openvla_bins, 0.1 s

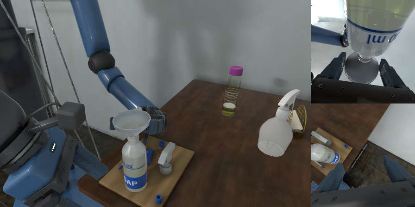R -93 145 319, 57 67 47, 20 45 -87, 94. L -50 49 448, -24 -4 -97, 97 8 -24, 80. Base. Camera 444, 0 -88 -47

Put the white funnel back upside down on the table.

128 128 128 128 128 128 254 128 128 128 128 128 128 209 128 128 128
